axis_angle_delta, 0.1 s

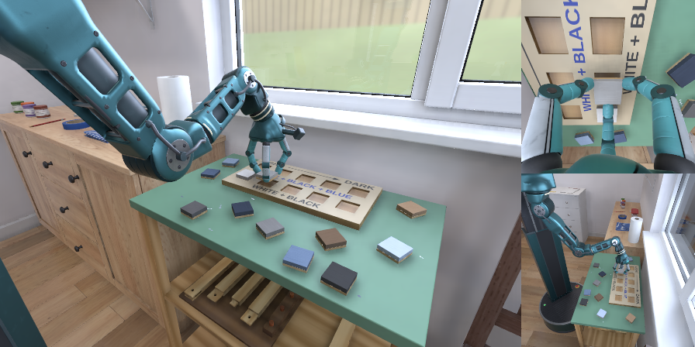R 434 338 809, -1 -1 -100, -98 -22 1, 47, tips 0 -33 152, 28 16 152, -26 15 152. Base. Camera 275 -314 1107, 19 89 -41, 98 -22 -1

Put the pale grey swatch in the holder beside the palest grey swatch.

position: 0.3 0.0 -0.5; rotation: 0.51 -0.58 -0.63 0.8; gripper: 3.2; thumb: 0.0 0.6 -0.2; index: -0.7 -0.4 -0.2; middle: 0.3 -0.2 -0.1
base: 0.0 0.0 0.0
